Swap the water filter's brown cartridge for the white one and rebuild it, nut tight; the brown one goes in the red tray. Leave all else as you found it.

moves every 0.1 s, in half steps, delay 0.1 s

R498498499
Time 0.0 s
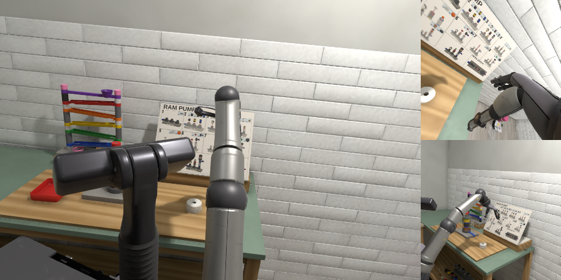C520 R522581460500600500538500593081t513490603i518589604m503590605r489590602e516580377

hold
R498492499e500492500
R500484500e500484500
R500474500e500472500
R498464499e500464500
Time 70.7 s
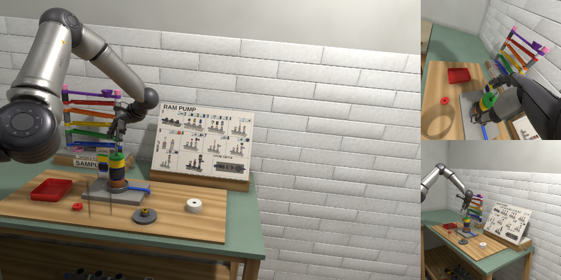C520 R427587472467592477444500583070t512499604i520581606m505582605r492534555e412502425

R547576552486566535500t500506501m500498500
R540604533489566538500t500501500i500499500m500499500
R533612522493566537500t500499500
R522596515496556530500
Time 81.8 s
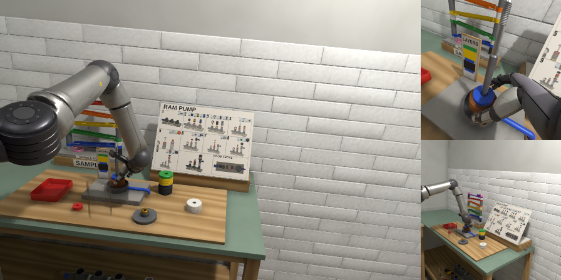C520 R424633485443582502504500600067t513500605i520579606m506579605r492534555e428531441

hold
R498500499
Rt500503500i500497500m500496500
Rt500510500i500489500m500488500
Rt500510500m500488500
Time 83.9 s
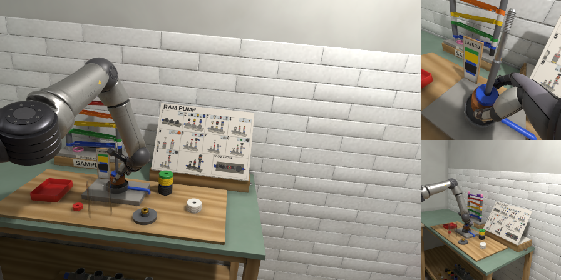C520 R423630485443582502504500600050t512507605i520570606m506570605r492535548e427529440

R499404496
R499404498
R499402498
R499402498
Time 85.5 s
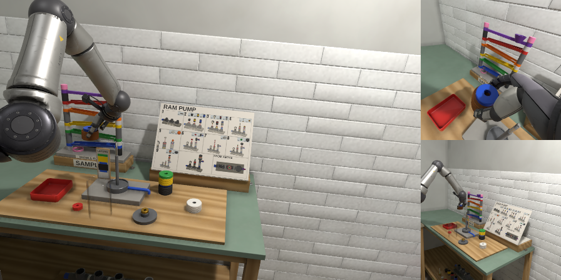C520 R399588481444582488479500598050t513507605i520570606m506570605r492536547e410497419

R394582482500466500500
R398588483500466500500
R405596484501468502500
R411600484501468502500
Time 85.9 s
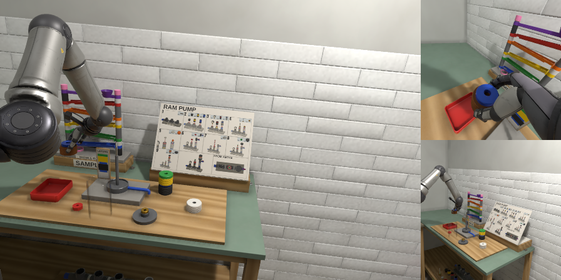C520 R381603477448582476459501591050t513507605i520570606m506570605r492536547e404506427

R420602486500468500500
R428598486502470499500
R444582490502476499500
R461562492502482499500
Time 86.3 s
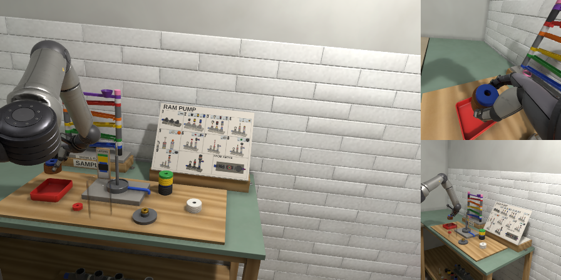C520 R367621475453582467442500582050t513507605i520570606m506570605r492536547e398521435

R478534493500490500500
hold
R497502497
hold
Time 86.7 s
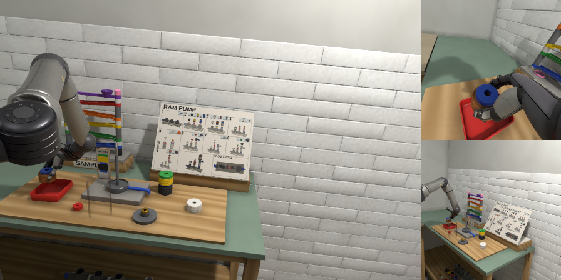C520 R363628474455582464437500578050t513507605i520570606m506570605r492536547e396529437

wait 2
R506520498
R510542497502502499500
R509558496
R503560497
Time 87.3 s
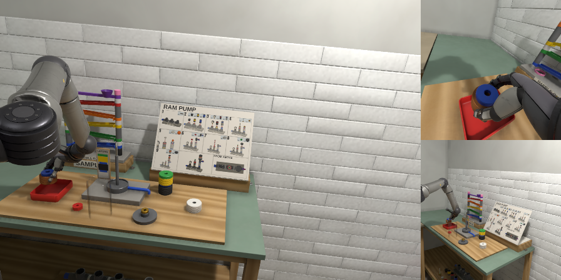C520 R364631474455582464438500578050t513507605i520570606m506570605r492536547e396532438

R501554498
R499548498t501510499i500495500m499494499
R499530498t500504500i500498500m500498500
Rt500499500i500501500m500501500
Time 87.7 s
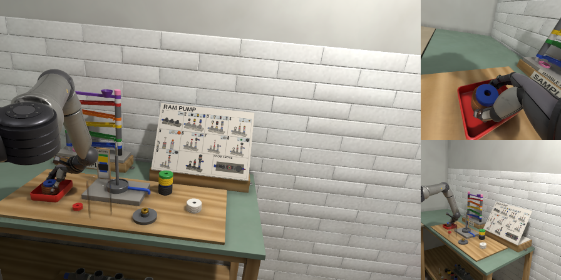C520 R365641474455582465438500579050t513507605i520570606m505570605r492536547e397541440

Rt500498500i500502500m501502500
Rt500497500i500504500m500503500
Ri500503500
Rt500499500m500503500r500500501
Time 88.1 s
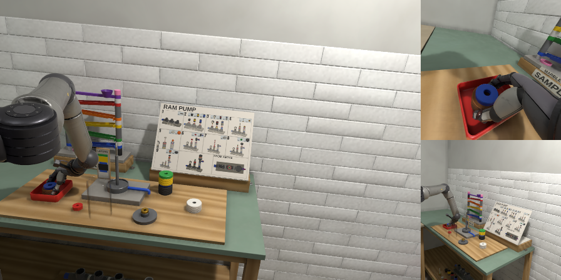C520 R365643474455582465438500579057t513504605i520574606m506573605r492536547e397542441

Ri500501500r500499504
Rr500498505
Rr500498505
Rr500499504
Rr500500503
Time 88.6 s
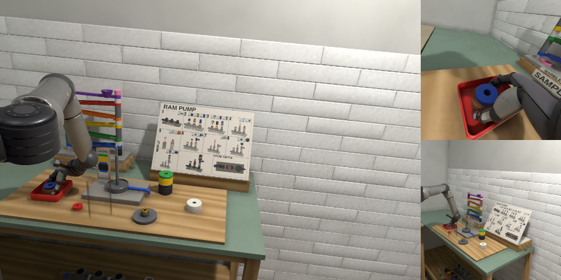C520 R365643474455582465438500579058t513504605i520575606m506575605r492534552e397542441

R499494498t500499500i500502500m500501500
R499476498
R499456498r500500501
R499450498502498499500t500499500
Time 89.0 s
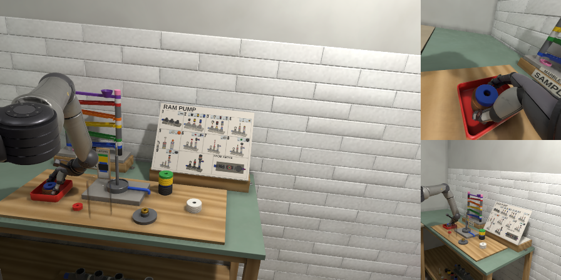C520 R365642474455582465438500579060t513503605i520576606m506576605r492534555e397541441

R498456499503494495500
R497470497511484487500
R495478497519470478500
R492480494533454469500
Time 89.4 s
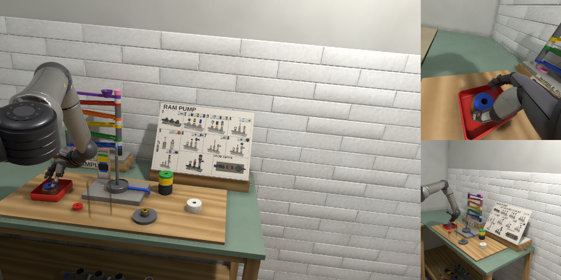C520 R365635474459584465436500576061t513503605i520576606m506576605r492534556e396534439

R490480494546442463500t500503500i500497500m500496500
R492478492552438463500t500504500
R493480489552440468500i500496500
R496484491541452477500i500499500
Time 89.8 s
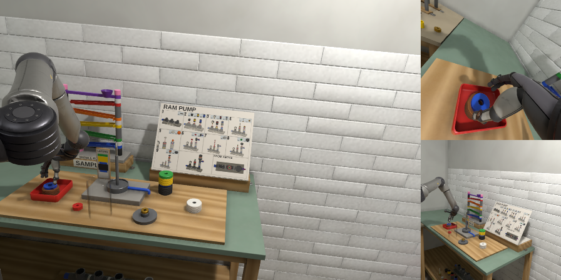C520 R364632474486597479415499552057t513505605i520574606m506573605r492534556e387528433

R496490493531466486500t500507500i500497500m500496500r500500498
R497494495519480493500t500501500i499500500m500499500r500500499
Rt500507500i500497500m500497500r500500499
Rt500497500i500500499m500502500r500500501
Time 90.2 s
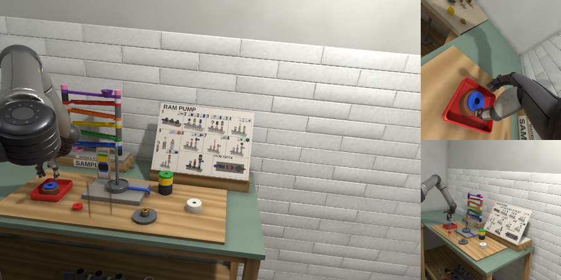C520 R364630473500600499405500530049t513509605i520572606m506570605r492534554e382525429

hold
Ri500501500
hold
hold
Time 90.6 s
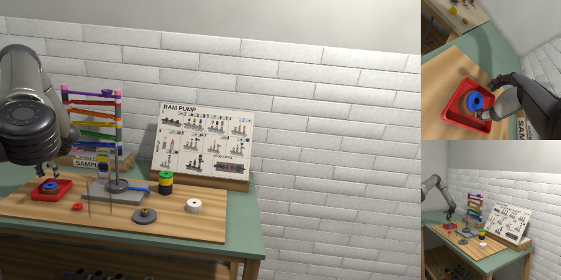C520 R364630473500600500404500529053t513507605i520572605m506572605r492534555e382525429

hold
R502520499
R502540499
R502548499
R499540498
R499522498
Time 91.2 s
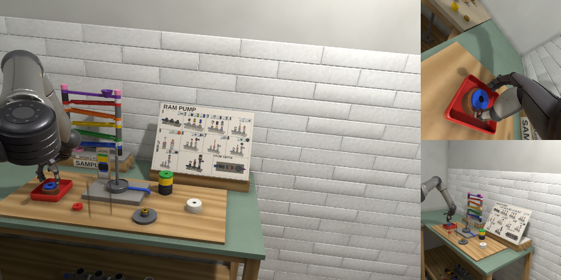C520 R365635473500600500404500529053t513507605i520572605m506572605r492534555e382529431

hold
R499500498
Rt500503500i500496500m500496500
R499500498t500511500i500488500m500488500
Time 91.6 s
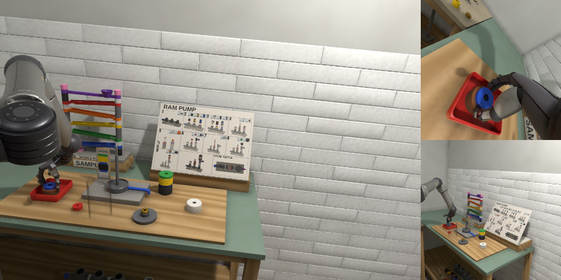C520 R365638473500600500404500529053t513507605i520572605m506572605r492534555e383531432

hold
Rt500509500i500495500m500495500
Rt500501499
Rt501506499i499497499m500498499r500500499
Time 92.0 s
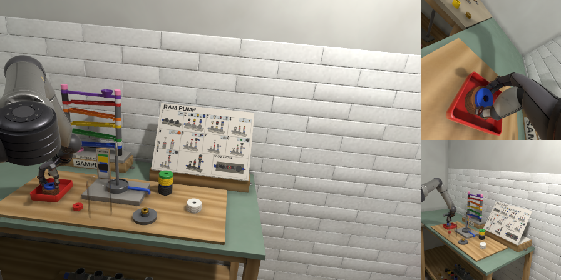C520 R365639473500600500404500529039t512512605i520564606m506564606r492534555e383531432

Rt501508499i499496499m500496499r500500497
Rt501509499i500495499m500495499
hold
Rr500500498
Rr500500498
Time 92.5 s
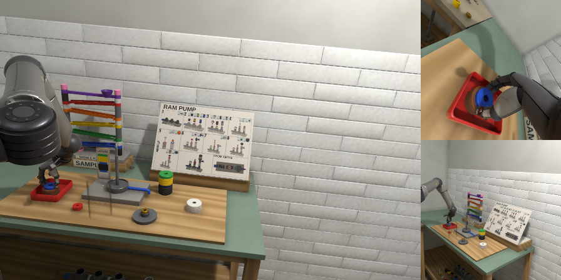C520 R365639473500600500404500529038t513512605i520563605m506563605r492534552e383531432

hold
R499494498r500500498
R501474496500504500500
R508448492500510500500
R528420482500518500500r500501498
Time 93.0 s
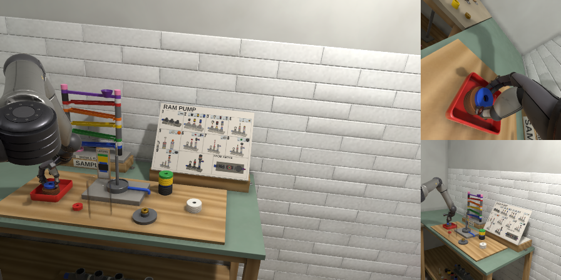C520 R365636473500600500405500530038t513513605i520563605m506563605r492534550e383530432

R553406472500524500500
R579408463500528500500
R597420458500530500500
R610436461500530500500
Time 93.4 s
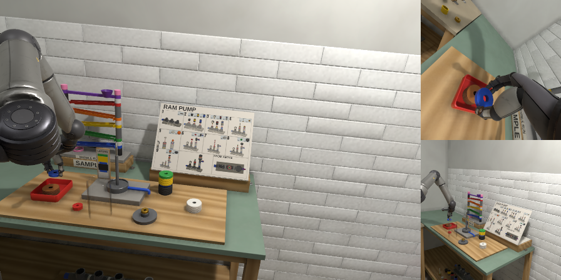C520 R375621469500600500410500544038t513513605i520563605m506563605r492535548e385516426

R617448465500530500500r500501500
R623458472500530500500
R626464477499532498500
R627472481499532498500
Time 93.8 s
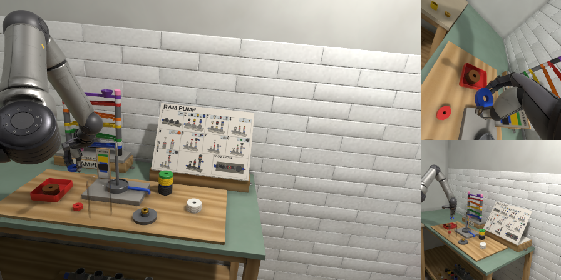C520 R396612463500600501420499560038t513513605i520563605m506563605r492536548e393505422

R628478485499530498500
R632486490500530500500
R633492496500530500500
R634498500500530500500
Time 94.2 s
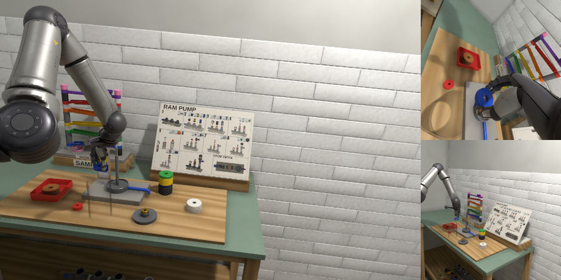C520 R419608461500600501433499574038t513513605i520563605m506563605r492536548e404502423

R633502502499530498500
R632506505499530498500
R631512509499532498500
R631518511500532500500
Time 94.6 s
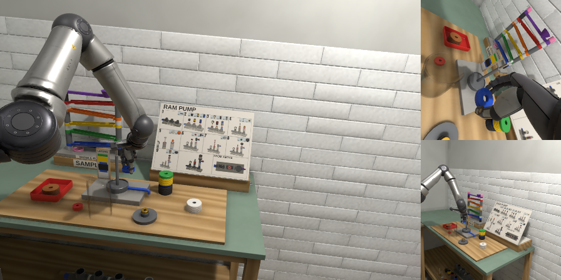C520 R443609462500600500448499585038t513513605i520563605m506563605r492536548e417504427

R630522514500532500500
R627528512500530500500
R625534513499530498500
R625540513499530498500
